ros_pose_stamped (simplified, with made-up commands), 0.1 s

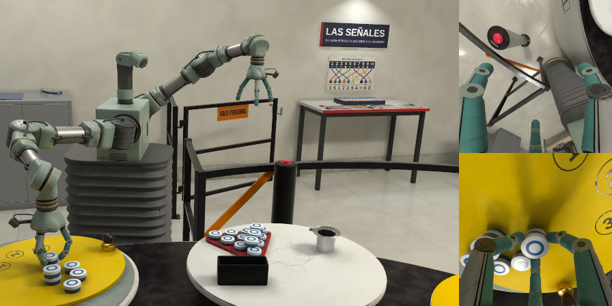R -76 -703 142, 0 0 -100, 21 98 0, 42, tips 0 -30 146, 25 14 146, -25 15 146. L 559 102 500, 0 0 -100, 0 -100 0, 142, tips 0 82 147, 71 -41 147, -71 -41 147. Base. Camera 394 -2067 837, 3 97 -26, 100 -2 4
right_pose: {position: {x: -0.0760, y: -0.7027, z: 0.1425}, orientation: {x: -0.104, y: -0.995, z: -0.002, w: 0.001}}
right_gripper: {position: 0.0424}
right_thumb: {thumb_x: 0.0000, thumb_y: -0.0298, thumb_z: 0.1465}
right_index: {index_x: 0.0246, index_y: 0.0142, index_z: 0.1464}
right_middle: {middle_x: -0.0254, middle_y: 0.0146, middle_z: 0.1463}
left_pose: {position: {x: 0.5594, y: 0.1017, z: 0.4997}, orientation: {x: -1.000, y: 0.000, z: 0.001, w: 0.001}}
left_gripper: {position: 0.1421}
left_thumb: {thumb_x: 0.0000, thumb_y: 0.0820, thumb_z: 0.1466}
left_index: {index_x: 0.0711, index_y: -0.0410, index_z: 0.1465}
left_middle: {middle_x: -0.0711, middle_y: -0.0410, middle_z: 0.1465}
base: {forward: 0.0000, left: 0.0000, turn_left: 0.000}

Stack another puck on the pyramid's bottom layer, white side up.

right_pose: {position: {x: -0.0760, y: -0.7026, z: 0.1427}, orientation: {x: -0.103, y: -0.995, z: -0.001, w: 0.001}}
right_gripper: {position: 0.0274}
right_thumb: {thumb_x: 0.0000, thumb_y: -0.0249, thumb_z: 0.1448}
right_index: {index_x: 0.0181, index_y: 0.0104, index_z: 0.1443}
right_middle: {middle_x: -0.0183, middle_y: 0.0108, middle_z: 0.1440}
left_pose: {position: {x: 0.5591, y: 0.1018, z: 0.4999}, orientation: {x: -1.000, y: 0.000, z: 0.000, w: 0.001}}
